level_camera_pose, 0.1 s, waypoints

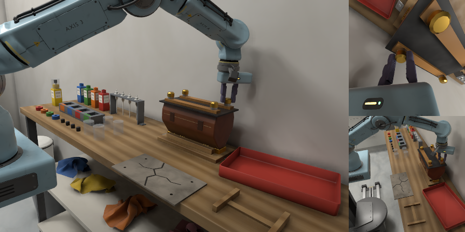R 172 163 781, 0 100 1, -98 0 -19, 23. Base. Camera 350, 1 28 96, 100 -5 0
R543541445500600501402500481023 B500500500

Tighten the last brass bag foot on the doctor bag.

R543541447499600501404499526000
